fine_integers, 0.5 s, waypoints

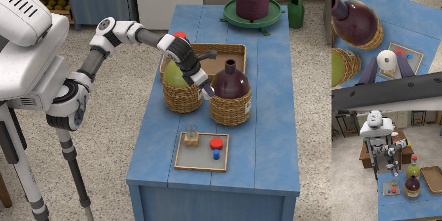R 713 182 1118, 37 25 -89, 57 -82 1, 42. Base. Camera 904 -1143 2167, -20 74 -65, 98 19 -7
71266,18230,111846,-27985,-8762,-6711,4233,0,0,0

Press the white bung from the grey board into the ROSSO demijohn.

75659,30583,119683,-25943,-12418,-6296,3410,-3,15,0
